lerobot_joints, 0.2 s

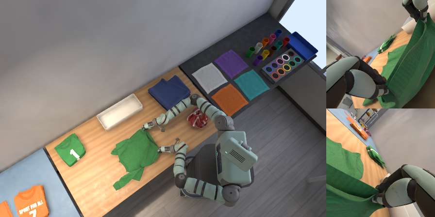R joints 44 59 -53 90 30 -31 63, 611 -271 876, 38 9 -92, 89 22 39, 0, tips 13 35 105, 18 41 105, 3 38 106. L joints 89 5 -102 85 61 -109 158, 479 -103 878, 39 4 -92, -92 -9 -39, 0, tips 11 -36 105, 18 -41 105, 4 -41 104. Torso joints 271. Base. Camera 543 304 2662, -4 -39 -92, -100 -2 5
{"right_j1.pos": 43.7, "right_j2.pos": 59.4, "right_j3.pos": -52.9, "right_j4.pos": 90.4, "right_j5.pos": 29.5, "right_j6.pos": -31.4, "right_j7.pos": 62.8, "right_grip.pos": 0, "right_thumb_x.pos": 12.6, "right_thumb_y.pos": 35.3, "right_thumb_z.pos": 104.7, "right_index_x.pos": 17.9, "right_index_y.pos": 41.4, "right_index_z.pos": 105.2, "right_middle_x.pos": 2.9, "right_middle_y.pos": 38.3, "right_middle_z.pos": 105.6, "left_j1.pos": 89.2, "left_j2.pos": 4.5, "left_j3.pos": -101.7, "left_j4.pos": 85.5, "left_j5.pos": 60.8, "left_j6.pos": -109.5, "left_j7.pos": 157.7, "left_grip.pos": 0, "left_thumb_x.pos": 11.4, "left_thumb_y.pos": -35.6, "left_thumb_z.pos": 104.6, "left_index_x.pos": 18.3, "left_index_y.pos": -41.1, "left_index_z.pos": 105.2, "left_middle_x.pos": 4.0, "left_middle_y.pos": -40.9, "left_middle_z.pos": 104.5, "t1.pos": 271.0, "forward.pos": 0.0, "left.pos": 0.0, "turn_left.pos": 0.0}

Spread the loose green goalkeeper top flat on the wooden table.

{"right_j1.pos": 41.8, "right_j2.pos": 56.9, "right_j3.pos": -52.3, "right_j4.pos": 87.5, "right_j5.pos": 26.0, "right_j6.pos": -29.1, "right_j7.pos": 62.4, "right_grip.pos": 0, "right_thumb_x.pos": 18.2, "right_thumb_y.pos": 72.3, "right_thumb_z.pos": 81.1, "right_index_x.pos": 14.8, "right_index_y.pos": 16.8, "right_index_z.pos": 90.7, "right_middle_x.pos": 4.9, "right_middle_y.pos": 25.9, "right_middle_z.pos": 97.7, "left_j1.pos": 84.1, "left_j2.pos": 3.4, "left_j3.pos": -100.8, "left_j4.pos": 82.3, "left_j5.pos": 55.4, "left_j6.pos": -108.7, "left_j7.pos": 155.5, "left_grip.pos": 0, "left_thumb_x.pos": 18.0, "left_thumb_y.pos": -71.9, "left_thumb_z.pos": 82.1, "left_index_x.pos": 14.4, "left_index_y.pos": -16.9, "left_index_z.pos": 90.7, "left_middle_x.pos": 4.2, "left_middle_y.pos": -29.6, "left_middle_z.pos": 97.5, "t1.pos": 270.3, "forward.pos": -0.2, "left.pos": -0.1, "turn_left.pos": 0.0}
